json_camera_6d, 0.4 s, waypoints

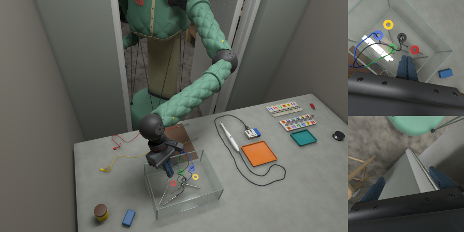R -405 -299 1637, -2 79 61, 98 15 -16, 110. L -15 211 848, 28 84 47, -65 52 -55, 1. Camera 1678, 6 -69 -72
{"right": {"position": [-0.405, -0.299, 1.637], "rotation": [0.217, -0.590, 0.778, 0.976, 0.145, -0.162], "gripper": 0.110}, "left": {"position": [-0.015, 0.211, 0.848], "rotation": [0.709, 0.146, -0.690, -0.647, 0.523, -0.554], "gripper": 0.001}}

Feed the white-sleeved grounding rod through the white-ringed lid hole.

{"right": {"position": [-0.405, -0.299, 1.637], "rotation": [0.217, -0.590, 0.778, 0.976, 0.145, -0.161], "gripper": 0.110}, "left": {"position": [-0.015, 0.211, 0.848], "rotation": [0.709, 0.145, -0.691, -0.647, 0.523, -0.554], "gripper": 0.003}}
